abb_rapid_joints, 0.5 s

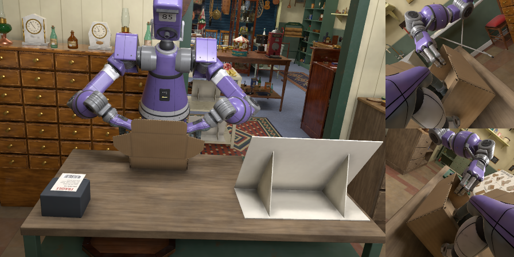R joints 56 39 -27 101 88 -82 -52, 456 -117 80, 1 18 -98, 6 98 18, 13, tips 15 35 123, 24 63 125, 6 64 124, -10 43 56. L joints 63 42 -38 99 92 -76 -53, 462 105 81, 0 -17 -98, -2 98 -17, 13, tips 16 -33 124, 23 -61 124, 7 -61 124, -11 -44 55. Torso joints 447. Base. Camera 1776 22 630, -94 7 -33, 5 100 7
T_ROB_R: MoveAbsJ [55.8,38.7,-27.3,101.5,88.0,-81.6,-51.7], vmax, fine, tool0;
T_ROB_R: g_MoveTo 13.1;
T_ROB_R: Set_thumb [15.2,35.4,123.4];
T_ROB_R: Set_index [23.6,62.9,124.7];
T_ROB_R: Set_middle [6.3,64.1,124.3];
T_ROB_R: Set_ring [-10.4,43.2,56.0];
T_ROB_L: MoveAbsJ [62.9,41.6,-37.8,99.4,92.5,-76.3,-52.8], vmax, fine, tool0;
T_ROB_L: g_MoveTo 13.2;
T_ROB_L: Set_thumb [16.5,-32.6,123.8];
T_ROB_L: Set_index [23.0,-60.8,124.1];
T_ROB_L: Set_middle [6.7,-60.8,124.4];
T_ROB_L: Set_ring [-10.7,-43.8,55.4];
Set_torso [446.8];
Set_base [0.0,0.0,0.0];

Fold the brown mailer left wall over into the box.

T_ROB_R: MoveAbsJ [58.9,42.5,-22.6,102.6,94.9,-86.1,-50.0], vmax, fine, tool0;
T_ROB_R: g_MoveTo 44.3;
T_ROB_R: Set_thumb [15.1,16.7,124.1];
T_ROB_R: Set_index [23.6,77.2,125.7];
T_ROB_R: Set_middle [6.4,76.4,125.1];
T_ROB_R: Set_ring [-10.4,41.2,64.3];
T_ROB_L: MoveAbsJ [65.8,45.3,-33.1,100.5,99.3,-81.1,-51.6], vmax, fine, tool0;
T_ROB_L: g_MoveTo 75.5;
T_ROB_L: Set_thumb [15.4,-1.5,124.5];
T_ROB_L: Set_index [23.5,-94.6,125.4];
T_ROB_L: Set_middle [6.4,-93.4,125.2];
T_ROB_L: Set_ring [-10.2,-41.4,64.2];
Set_base [-0.1,0.1,0.0];
